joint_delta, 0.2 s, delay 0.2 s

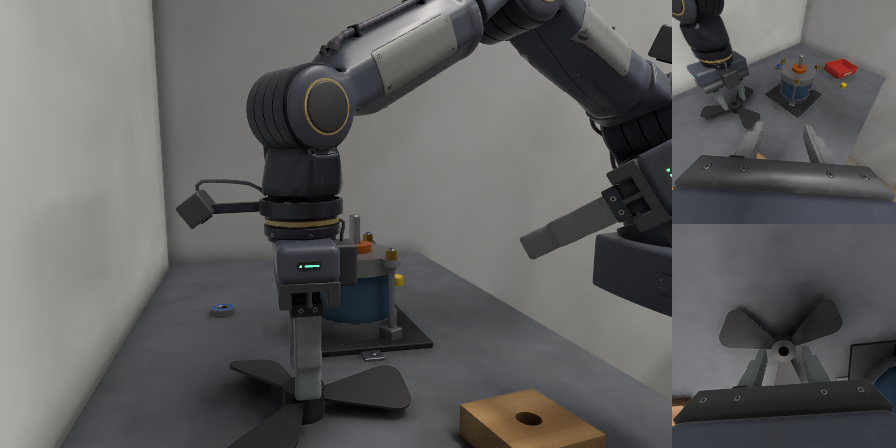R joints -13 69 -12 51 -10 64 28, 645 -116 43, 0 0 -100, -27 -96 0, 48. L joints 21 43 40 123 -42 -7 -23, 444 -35 157, 35 -77 -53, -91 -41 0, 56. Torso joints 489. Base. Camera 790 268 235, -41 -90 -15, -91 42 -1

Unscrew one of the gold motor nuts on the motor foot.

R457428442501552573761475 B500500500
